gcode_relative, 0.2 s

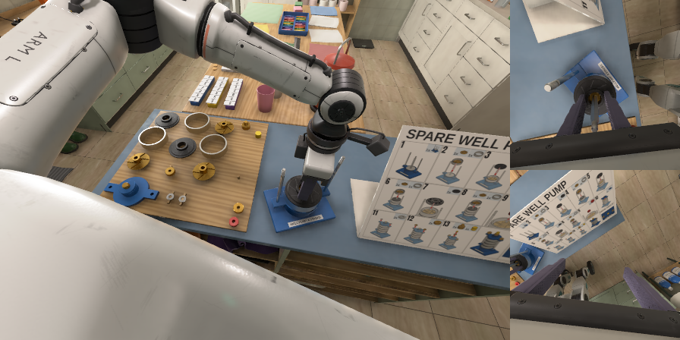R 360 -399 1201, 0 0 -100, -48 -88 0, 128. L 421 11 927, 0 0 -100, -99 -12 0, 40. Base. Head 23 54. Camera 137 28 1358, 54 23 -81, 39 -92 0

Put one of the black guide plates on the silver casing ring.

T2 G91 G1 X0.0 Y0.0 Z0.0 A0.0 B0.0 C0.0 S56.1
